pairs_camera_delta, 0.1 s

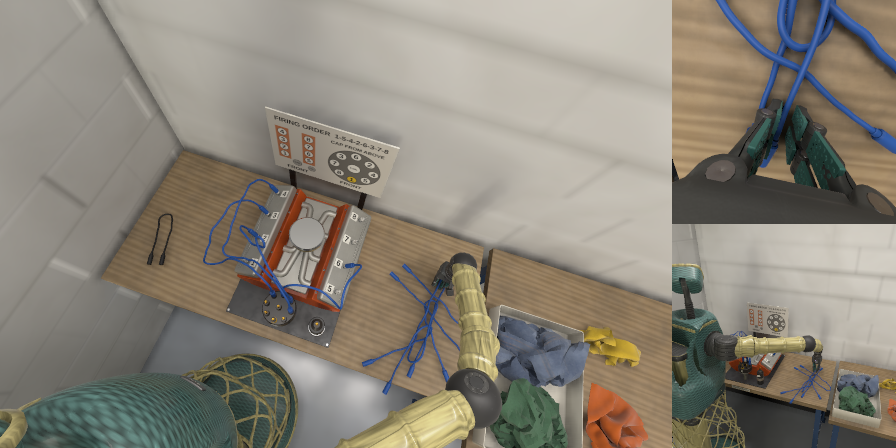R 417 231 1332, -6 40 91, -87 -47 15, 17. Base. Camera 1303, 6 -40 -91

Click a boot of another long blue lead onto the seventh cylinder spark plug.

position x=+1 y=+2 z=+0 | base forward=+0 left=+0 turn_left=+0.0
